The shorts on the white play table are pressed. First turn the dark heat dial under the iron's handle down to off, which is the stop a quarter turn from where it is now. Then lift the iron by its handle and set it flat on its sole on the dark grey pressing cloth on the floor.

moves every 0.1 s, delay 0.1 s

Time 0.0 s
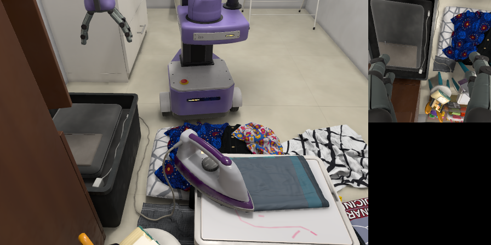C541 R434594474500600500599500510126t518426647i518574647m482574647r482426647e476488531

hold
R503499497500499500500t500506500i500494500m500494500r500506500
R509499491500497500500t500512500i500489500m500489500r500511500
R517498482499493500500i500489500m500489500r500511500
R525497473499490500500t500509499i500489499m500489499r500511499
R531496468499488500500t500506500i500489500m500489500r500511500
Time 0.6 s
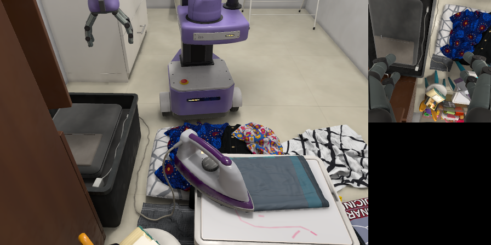C541 R441593466500600499598500520107t518438647i518561647m482561647r482439647e478488528

R534496465499487499500t500506500i500489500m500489500r500511500
R534496464499487499500t500506500i500488500m500488500r500512500
R534496464499487499500t500507500i500489500m500489500r500511500
R535496464499486500500t500507500i500496500m500496500r500504500
R535496464498486500500t500508500i500495500m500495500r500505500
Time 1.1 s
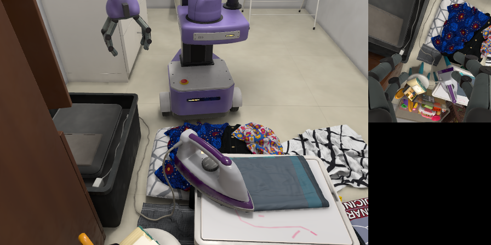C541 R462591445501600498589500546080t518450647i518546647m482546647r482454647e481491519

R535496464498487499500t500508500i500496500m500496500r500504500
R534496464499487499500t500499500i500495500m500495500r500506500
R534496464499487500500t500510499i500479497m500479497r500521497
R534496465499487500500t500502500i500499500m500499500r500501500
R535496464499486499500t500504500i500503500m500503500
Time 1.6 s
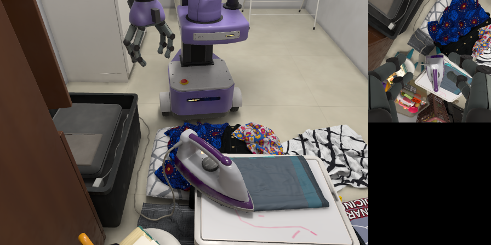C541 R482589425503600497574500567060t518458646i518534646m482534646r482466646e485496507

R534496464498486499500t500500501i500509501m500509501
R534496464498487499500i500505500m500505500r500495500
R534495464499487500500
R534496464499487500500
R535496464498487499500t500499499
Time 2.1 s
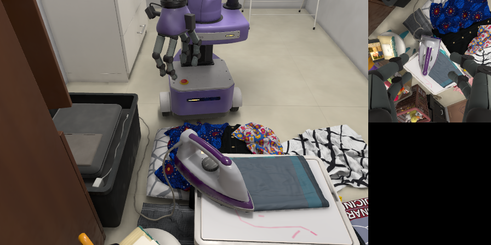C541 R499587407505600496557501582067t518459647i518542647m482542647r482458647e491507491

R533496465498487499500
R532496467498488500500
R526497473499490500500
R518498481499493500500
R509499490499496500500
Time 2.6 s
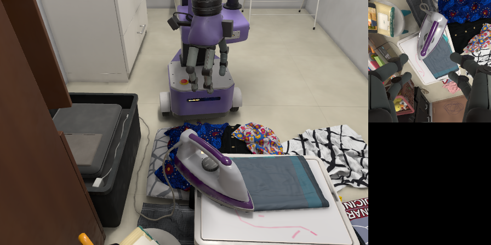C541 R514585392507600495539502592068t518458646i518542646m482542646r482458647e502522478

R503499496
R501500499
R501499501
hold
hold
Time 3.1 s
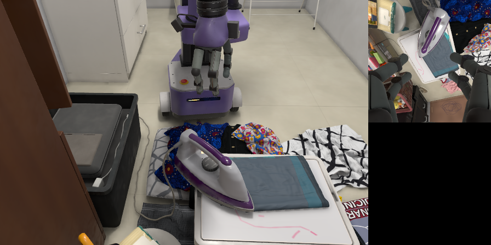C541 R516585391507600495538502593068t518458646i518542646m482542646r482458647e503523477

R500500500
hold
R499503500e499505500
R499508500e499510500
R499514500e499516500
R500519500e500520500
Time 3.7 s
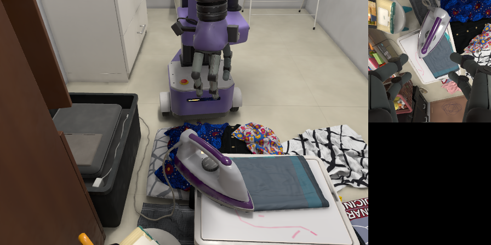C541 R516589391507600495538502593068t518458646i518542646m482542646r482458647e503527477

R500524500e500522500
R501527501e499521500
R501524502e498519501
R499521500e500521500
R499519499e501523499
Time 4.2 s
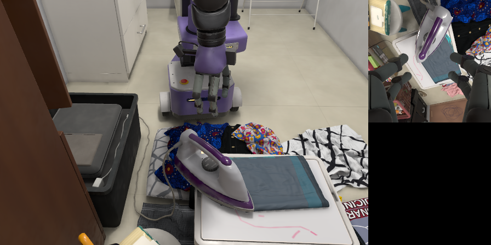C541 R516602391507600495538502593068t518458646i518542646m482542646r482458647e503538477

R499520499e501524499
R499522499e500524499
R500522500e500522499
R500521501e500520500
R500520501e500520500
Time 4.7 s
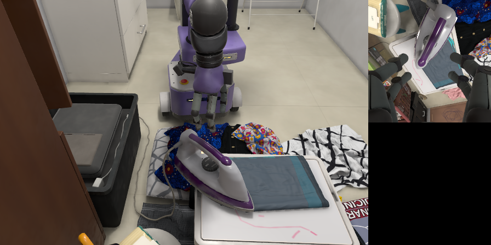C541 R515616391507600495538502592068t518458646i518542646m482542646r482458647e503551477

R500521500e499521500
R500519500e500520500
R500519501e500520500
R501520501e500521500
R501521500e501521500
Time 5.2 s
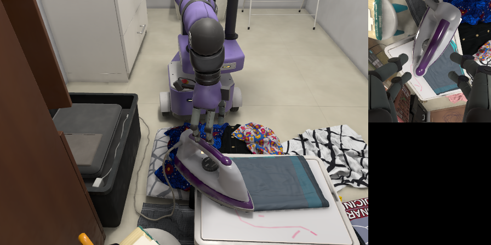C541 R515627391507600495538502592068t518458646i518542646m482542646r482458647e502562477

R502516500e502520500
R502510500e502517500
R501505500
hold
hold
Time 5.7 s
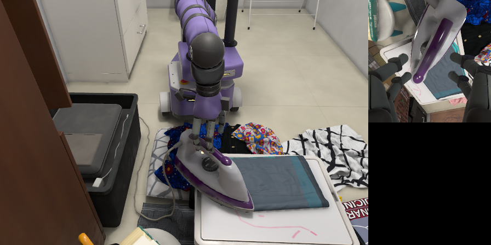C541 R516631391507600495538503593068t518458646i518542646m482542646r482458647e503569477

hold
hold
R499508499502500500500
R499518497504500500500t500503500i500497500m500497500r500503500
R502530498504500499500t500509500i500492500m500492500r500508500
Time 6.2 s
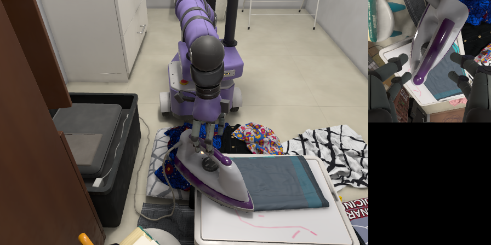C541 R516635390507600498538500593068t518458646i518541646m482541646r482459647e505573474

R503538499t500512500i500488500m500488500r500512500
R501538499501501500500t500512500i500488500m500488500r500512500
R500531499t500512500i500488500m500488500r500499500
R500522499t500502500i500497500m500497500r500503500
R500514499t500508498i500487497m500487497r500514497
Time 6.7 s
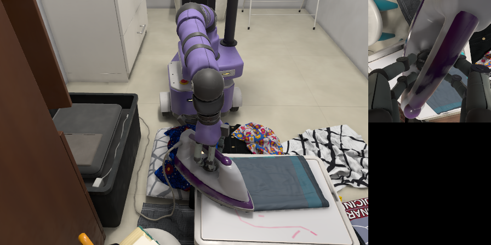C541 R517652390507600500538497592036t518474646i518526647m482526647r482467647e504580472

R501507500t500503500i500497500m500497500r500507500
Ri500496500m500501500r500505500
R500501501t500503500i500494499m500493499r500505499
R500501501500501500500t500504499i500492498m500491498r500507498
R501501500501509500500
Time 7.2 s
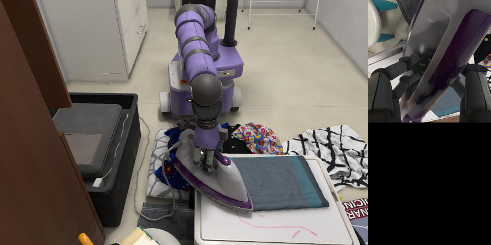C541 R516654390507600500539497592032t518476647i518523646m482524646r482474646e503580472

R502501500502520500500
R502501500502529500500
R502501500503534500500
R501501500503537500500
R501501500503537500500
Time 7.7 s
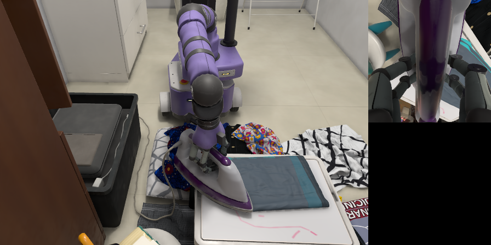C541 R517654390507600500580494559031t519476646i518523646m482524646r482475646e505580472

R501501500502532500500
R501501501502526500500t500503499i500496499m500495499r500505499
R499501500501516500500t500501500i500499500m500499500r500502500
R498501500501508500500t500499500i500501500m500501500r500499500
Ri500502500m500501500
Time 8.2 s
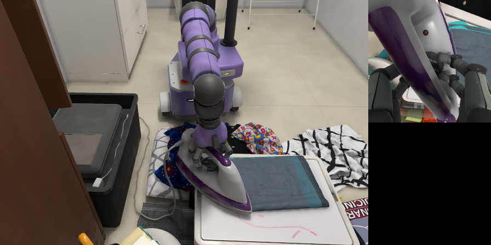C541 R517654390507600500597493523033t519475646i518524646m482525646r482474646e507579472

Rt500498500i500502500m500502500r500498500
Rt500497500i500502500m500502500r500497500
R499501500t500494500i500507500m500506500r500493500
Rt500493500i500511500m500509500r500492500
Rt500494500i500512500m500510500r500495500
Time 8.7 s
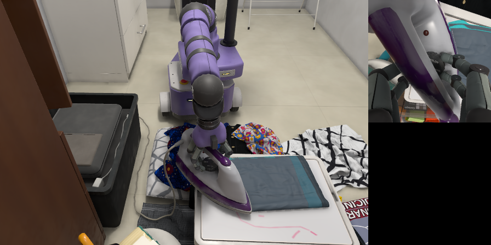C541 R517654390507600500597493523045t519469646i518530646m482530646r482468646e507579472

Ri500507500m500506500
R501499500499496500500i500501500m500502500
R501499500499486500500m500499500
R500500500498475500500
R500500501498467500500
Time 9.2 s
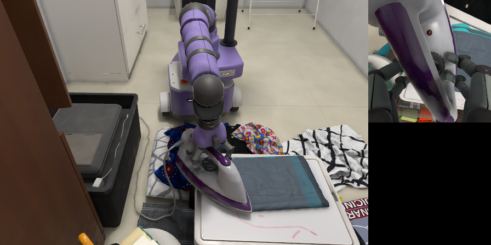C541 R517655390507600500590494542053t519466646i518535646m482535646r482466646e506580472

R500499501497464500500t500504500i500496500m500496500r500504500
R500500500498468500500t500510500i500491500m500491500r500509500
R500499500498476500500t500512500i500488500m500489500r500511500
R500500500499488500500t500501500i500498500m500498500r500502500
Rt500505498i500491498m500491498r500510498
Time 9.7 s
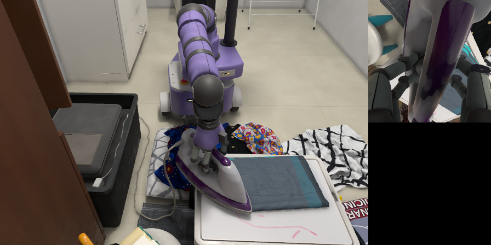C541 R517654390507600500559496580035t519475647i518526646m482528646r482473646e505580472

R500500500500500500500t500510496i500485495m500483495r500518495
R500500500500503500500r500517495
R500500500501510500500t500510497i500484495m500481494r500519494
R500500500502517500500t500505499i500491498m500488497r500513497
R500500500502523500500t500499501i500499500m500496500r500505499
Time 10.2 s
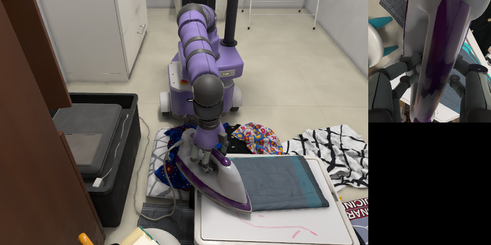C541 R517654390507600501573494568029t519478645i518522645m482525646r482475646e505580471

R500501500502527500500
R500501500502529500500m500496499
R500501500502528500500
R500501500501523500500t500501499
R500501500501517500500m500497499r500503499
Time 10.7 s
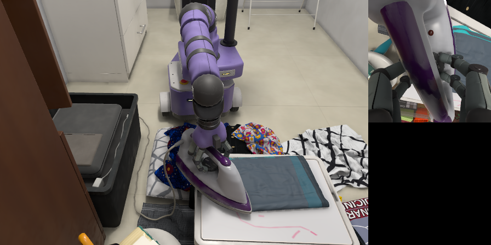C541 R517654390507600500595493529031t519477646i518524646m482526646r482475646e507579472

R500501500501510500500t500499500i500499500m500499500r500501500
R499501500501505500500i500501500m500501500r500499500
R499501500500502500500t500498501i500502500m500502500r500498500
R500501500t500497500i500503500m500502500r500497500
Rt500496500i500503500m500502500r500497500
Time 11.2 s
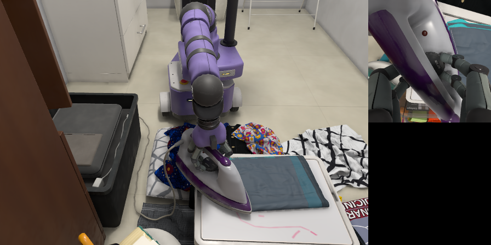C541 R517654390507600500598493519034t519475646i518525645m482528646r482473646e507579472

Rt500492500i500509500m500508500r500493500
Rt500492501i500510501m500509501
Ri500508501m500507501
Ri500503501m500502501
R500498500500497501500m500499500
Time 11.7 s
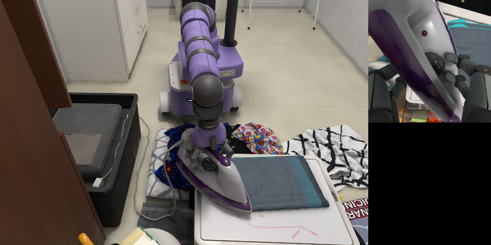C541 R517655390507600500598493520053t519466647i518535646m482536647r482466646e507579472

R500495500499494501500
R501492500498490501500
R500490499498487502500t499501500i500499500m500499500r500501500
R500490499498485502500t499505500i500495500m500495500r500505500
R501489499498484502500
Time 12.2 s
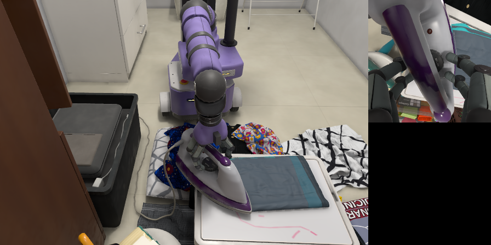C541 R517651389505600498592496539051t518467647i518534647m482534647r482467646e508577473

R502486498497485504500t500505500i500495500m500495500
R503484498495487506500t500505500i500495500m500495500r500504500
R502485498495490507500t500505500i500495500m500495500r500504500
R502488498496493506500t500505500i500495500m500495500r500504500
R502493498497496504500t500505500i500495500m500495500r500504500
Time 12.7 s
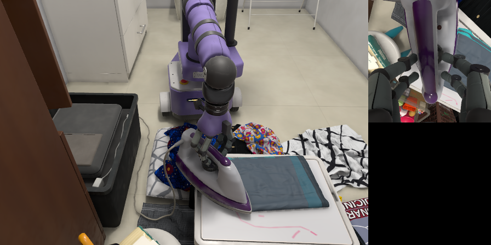C541 R518643388495599490580510559034t518476647i518526647m482526647r482474646e510570475

Rt500505500i500495500m500495500r500504500
Rt500505500i500495500m500495500r500504500
Rt501500500i500495500m500495500r500504501
Ri500498500m500499500r500504501
Rt500499499i500500499r500501500
Rt500512497i500488496m500488496r500512496
Rt500522492i500472488m500471488r500527488
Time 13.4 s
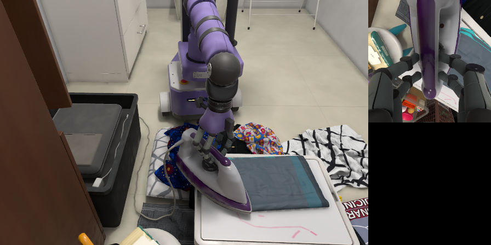C541 R518643388494599490580511559028t519478647i518521646m482522647r482478647e510569476

Rt500531485i500460478m500459477r500539478
Rt500530485i500460477m500459477r500539478
R500495500500500501500
R500490500500500502500
R500483500500500503500
R500475500500500504500
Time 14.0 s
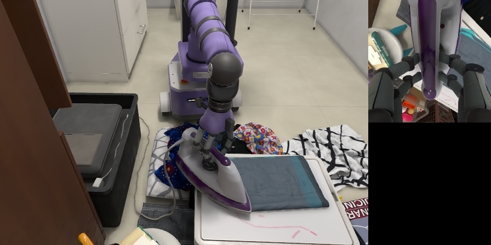C541 R518641388492599490580512559024t519480646i518520646m482520646r482480646e512569476

R501475500500500504500
R501477501500500503500
R500484501
hold
hold
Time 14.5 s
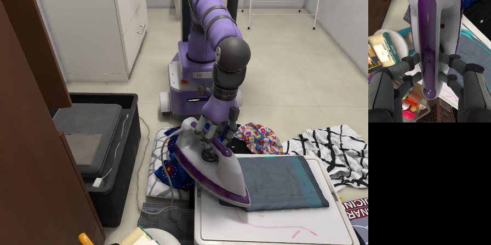C541 R517632388488599491579516559024t519480646i518520646m482520646r482480646e514567476

R502496500
R502496500
hold
R500496500
hold
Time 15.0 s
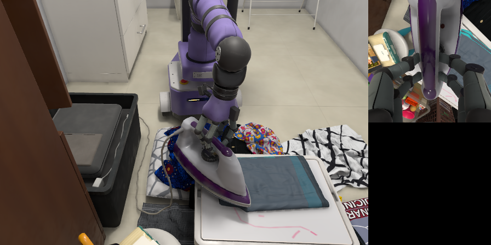C541 R518633388488599491579515559024t519480646i518520646m482520646r482480646e514568476

hold
hold
hold
hold
hold
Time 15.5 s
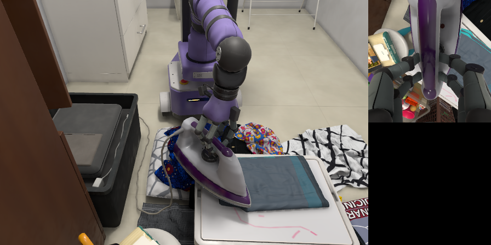C541 R518633388488599491579515559024t519480646i518520646m482520646r482480646e515568476

hold
R498496502
R492496502
R485497502
R476498502500500501500
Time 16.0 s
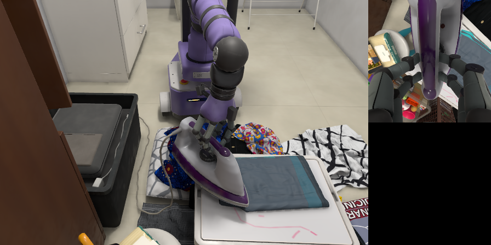C541 R515633388488599491579515559024t519480646i518520646m482520646r482480646e512567476

R468499503i500460477r500538479
R460499504
R457500504
R456501503500501501500
R456501503
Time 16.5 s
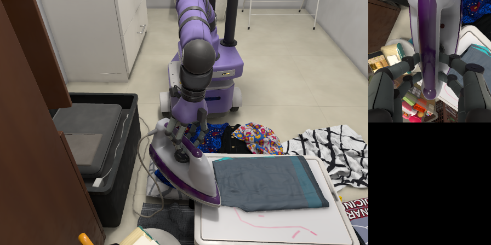C541 R492636389487599491579516559024t519480646i518520646m482520646r482480646e502568478

R456501504
R457503504
R465514503500498501500
R475525502500497501500
R488534501500496501500e486512499
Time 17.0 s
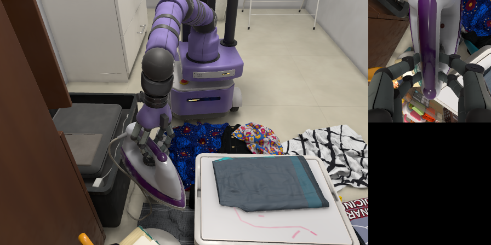C541 R473644390486599491578516561024t519480646i518520646m482520646r482480646e492573478

R499538500499495501500e489511498
R504540499499493500500e494511497
R504540500500493500500e497514495
R502540501500493500500e495516494
R503540501500492500500e496516495
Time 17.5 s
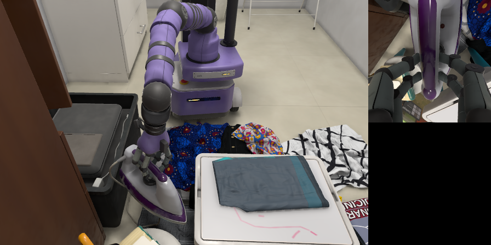C541 R473668390487599489570517570024t519480646i518520646m482520646r482480646e488581476

R503539500499491500500
R504540500499491500500r500537480
R504539501499490500500
R503539502499489500500
R504540501500488500500
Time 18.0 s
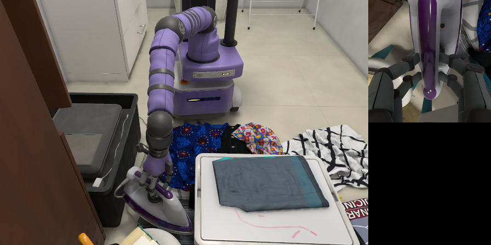C541 R475694391490599486554517582024t519480646i518520646m482520646r482480646e486593473

R506540501500487500500
R507537501500487500500
R506535502500487501500
R505529503500490501500
R503521502500493501500
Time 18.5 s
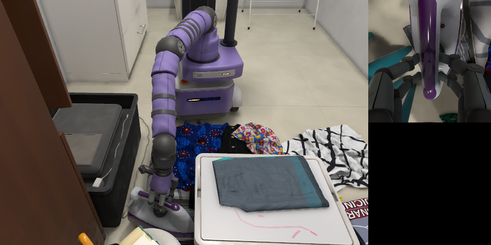C541 R478714391492599485535516592024t519480646i518520646m482520646r482480646e486608471

R501512501
R500507501
R499504500
R500503500499500500500
R501502501
